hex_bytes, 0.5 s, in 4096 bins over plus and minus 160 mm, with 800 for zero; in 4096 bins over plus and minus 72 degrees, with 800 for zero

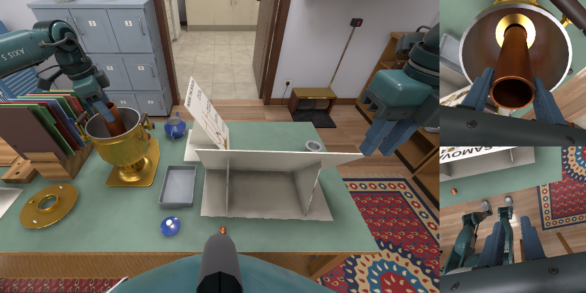R 259 230 231, 0 100 0, 100 0 1, 22. L -326 342 491, 14 99 7, -38 -1 92, 50. Base. Head 0 45. Camera 610, 0 70 71, 100 0 0

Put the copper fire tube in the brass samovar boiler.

800800800800800800CCF7FD804839800800800A3F800800800800800
